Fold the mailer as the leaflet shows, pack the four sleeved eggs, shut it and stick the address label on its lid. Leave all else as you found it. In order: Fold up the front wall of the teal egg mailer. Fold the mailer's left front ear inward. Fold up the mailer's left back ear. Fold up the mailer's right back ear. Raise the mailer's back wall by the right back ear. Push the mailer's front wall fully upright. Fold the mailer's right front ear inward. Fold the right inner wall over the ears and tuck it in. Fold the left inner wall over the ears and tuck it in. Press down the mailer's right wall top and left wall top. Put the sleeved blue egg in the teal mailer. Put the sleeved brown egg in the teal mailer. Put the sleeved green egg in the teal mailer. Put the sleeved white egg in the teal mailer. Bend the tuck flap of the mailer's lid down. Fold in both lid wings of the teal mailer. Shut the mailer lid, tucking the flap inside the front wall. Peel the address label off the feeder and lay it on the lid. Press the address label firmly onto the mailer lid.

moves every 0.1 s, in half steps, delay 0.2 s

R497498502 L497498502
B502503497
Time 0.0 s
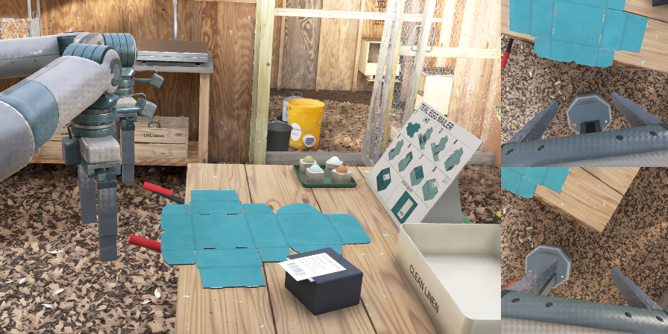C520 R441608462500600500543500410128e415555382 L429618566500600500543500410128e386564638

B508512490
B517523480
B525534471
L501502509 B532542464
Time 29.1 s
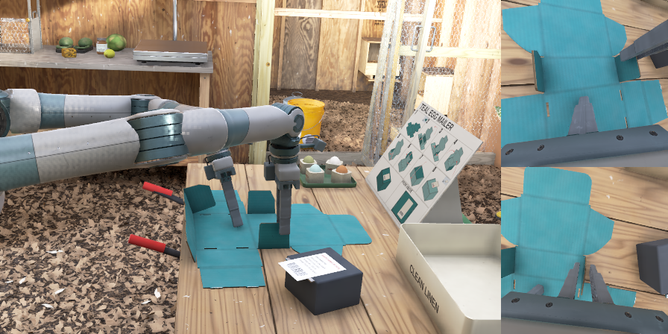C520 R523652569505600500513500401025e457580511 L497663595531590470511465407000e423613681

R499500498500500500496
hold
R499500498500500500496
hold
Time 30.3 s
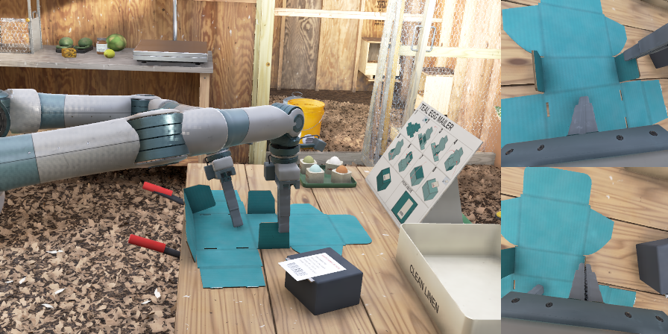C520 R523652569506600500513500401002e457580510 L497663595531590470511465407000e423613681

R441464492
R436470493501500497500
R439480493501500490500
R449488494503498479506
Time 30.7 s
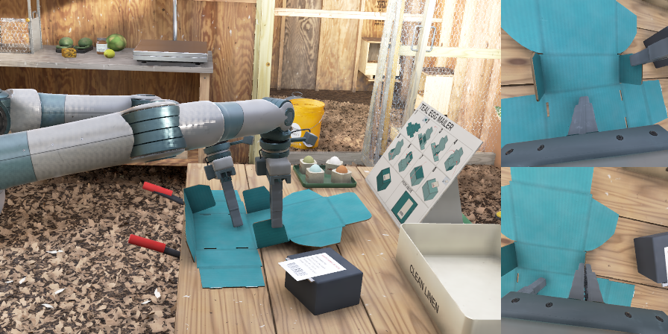C520 R516648568507600501512500401003e455573502 L497663595531590470511465407000e423613681

R460494497506498475500
R473496498504498481500
R486498500
hold
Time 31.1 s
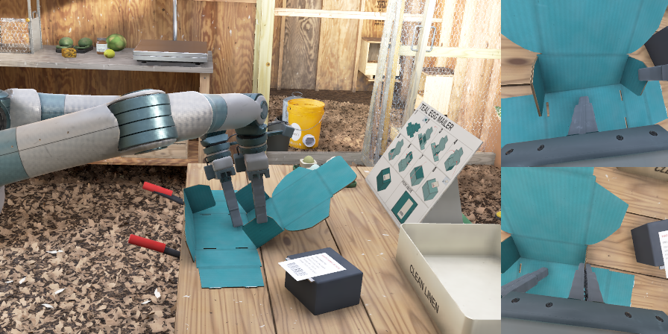C520 R509646567520598502512500401003e452567492 L497663595531590470511465407000e423613681

hold
hold
R491500501501500490500
R483500499503500479500
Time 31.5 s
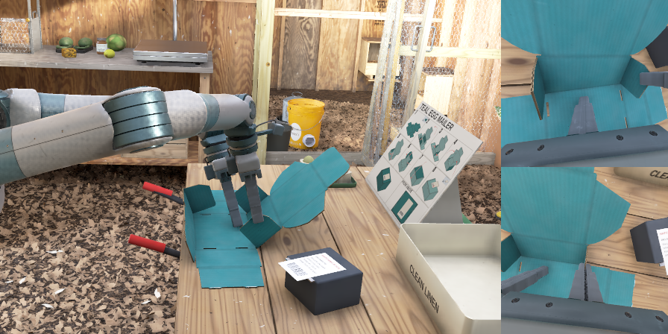C520 R508646567523597503513500401003e452567491 L497663595531590470511465407000e423613681

R476502499504500469500
R472502497505498464500
R470504498504498462500
R470506498504498462500e488482481
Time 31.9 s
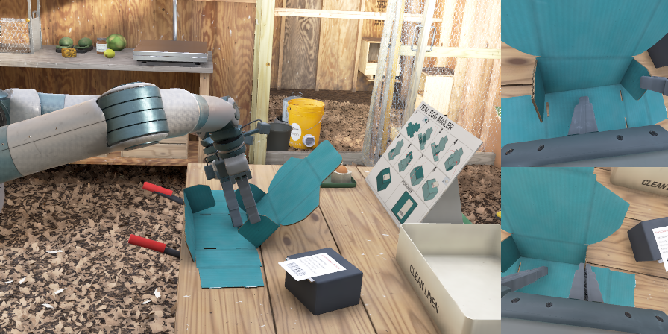C520 R505646567538592504512500401003e450563487 L497663595531590470511465407000e423613681

R470510498504500462500e494490490
R470510498506500461500e500500496 L499520498
R470514498506498461500e506514501 L499498498
R473514498504498462500 L499470498503500501500
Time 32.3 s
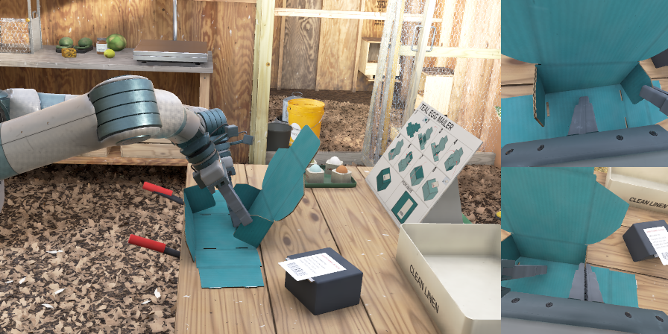C520 R501647566560580507512499401003e448561484 L497663595531590470511465407000e423613681

R473516498504498462500 L495438503507498493500
R473518498505500464500 L489412512513496483500
R471522499504500469500 L482412523519492474500
R473524498502500477500 L480422529523490469500
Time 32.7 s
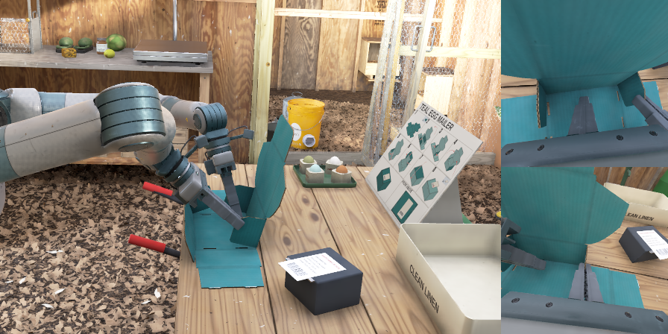C520 R497649566577563509512500401003e450565485 L496655595534590473511468406000e424607681

R479520501501498487500 L481432533526490467500
R488514500 L480436532526492467500
L479448534526492467500
L479462537525492465540
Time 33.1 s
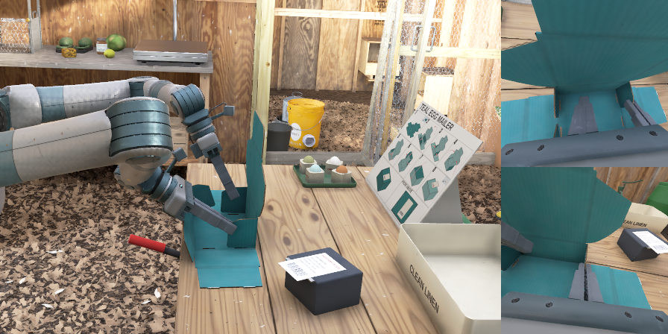C520 R494652565584554510512500401003e453571488 L493642600552585488511480403000e422598684

L480480543523494465540
L479494546521496463530
L479500546519498462500
L479502542518498465500
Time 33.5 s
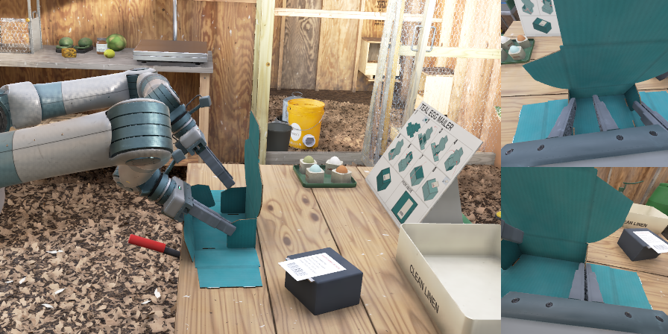C520 R494652565584554511513500401003e453571488 L490638607569573501512491401045e419595687

L482502535516498469500
L485502528513498475500
L490500518508498483500
hold
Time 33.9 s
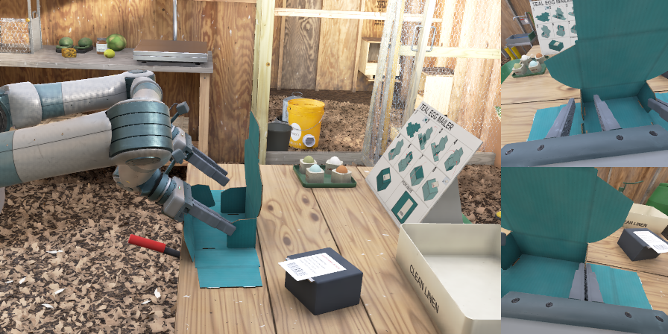C520 R494652565584554511513500401003e453571488 L487638614581558509512498401045e417598691

hold
hold
hold
hold
hold
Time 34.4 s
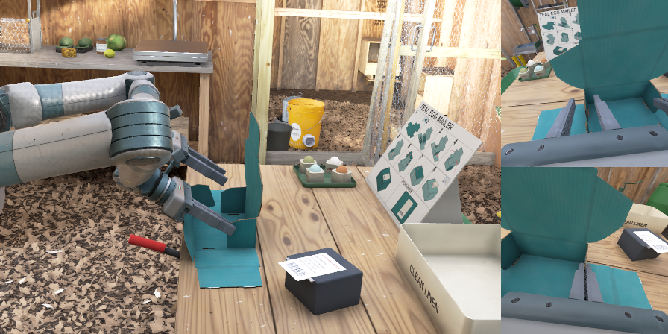C520 R494652565584554511513500401003e453571488 L487638615583554510512500401045e416598692

L499498498
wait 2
R498508501498500501490 L497520499
R498512501 L497540499501500502500
R498514501 L496560498
L497566499
L499570498500502500500
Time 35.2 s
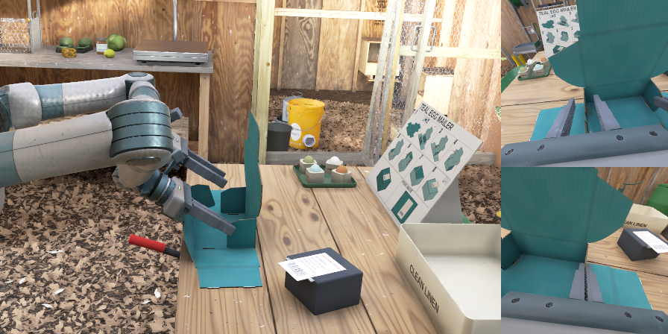C520 R494652565584553510512499401002e453571489 L486642615583555510512500401045e417602691

L500570500
L500560500
L501550502
L507530500
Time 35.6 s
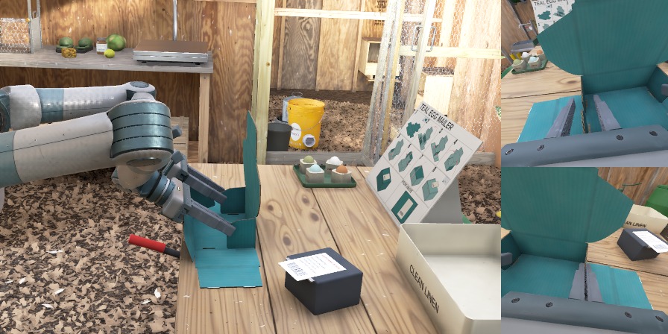C520 R493652565584553510512499401002e453572489 L486654615583555510511500401045e417609691

L515514502
L522502501499500503500
R500510500 L525500503499500506485
R500506500500498507500 L528498503499500506500
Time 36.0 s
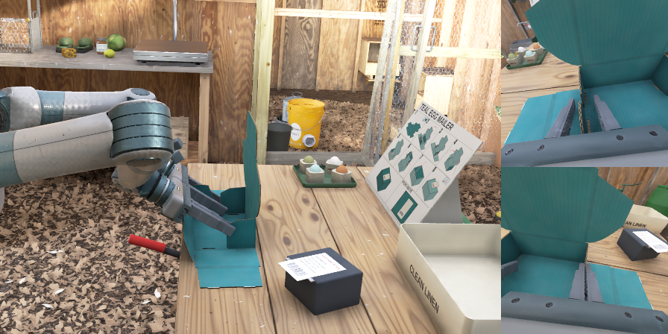C520 R493652565584553510512499401002e453572489 L488659615583555510511500401045e417612691

R503500501501498509500 L525498503500500504470
R503496501500498512500 L518498503
R504492500
hold
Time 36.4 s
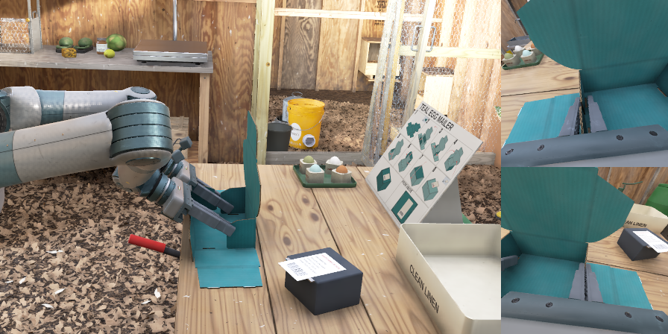C520 R494652565583555510513500401002e452570487 L492659616581558510512500401014e417610690

R500494500501500502500
hold
R498496501 L497498499500500500486
hold
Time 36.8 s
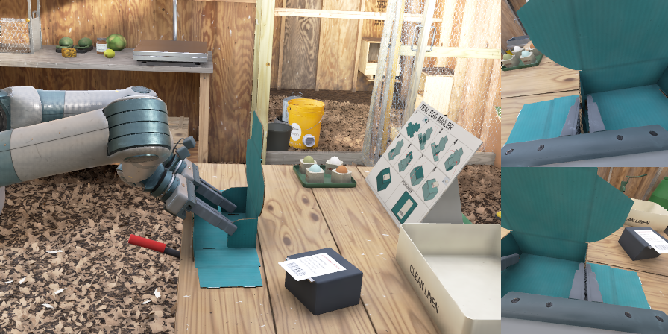C520 R494651565581558511513500401002e452569486 L493659616581558509511500401014e417610691

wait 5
L499500498
L499504498
hold
hold
R498498501502498499514
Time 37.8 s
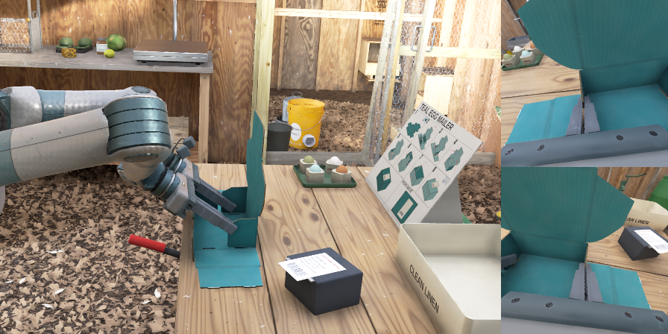C520 R494651565581558510512500401002e452569486 L493659616581558509511500401003e417610691

hold
hold
R499498498499500498500
R496496498
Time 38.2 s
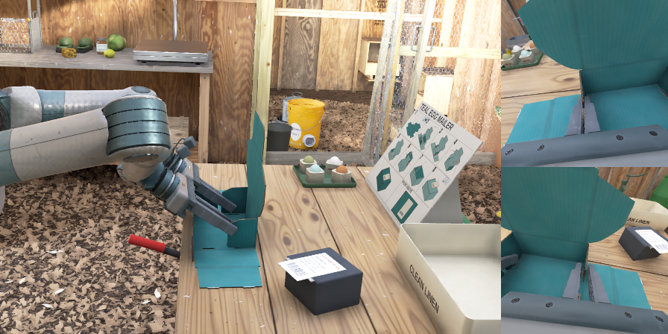C520 R494651566581558511513501401016e452569486 L493660616581558509511500401003e417610691

R476482496499500503500
R457466492501500509500
R447456486502500522500e471448466
R447458484505500535484e461442449
